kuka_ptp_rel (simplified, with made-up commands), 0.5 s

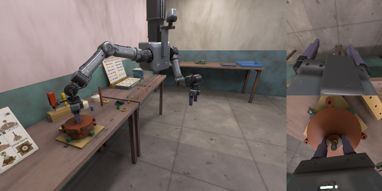R joints 11 108 -82 58 -27 47 0, 71 -868 915, 0 0 -100, -95 32 0, 47. L joints 24 -10 -41 89 21 -115 26, 461 -44 867, 0 0 -100, 7 -100 0, 94. Torso joints 407. Base. Camera 895 -1093 1374, -65 65 -38, 72 70 -3

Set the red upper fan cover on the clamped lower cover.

R: PTP_REL {A1 0.29, A2 -1.12, A3 -0.52, A4 -0.34, A5 0.61, A6 -0.66, A7 -0.08}
R: GRIP(37.0)
L: PTP_REL {A1 -0.01, A2 0.05, A3 0.01, A4 0.05, A5 -0.01, A6 -0.03, A7 -0.02}
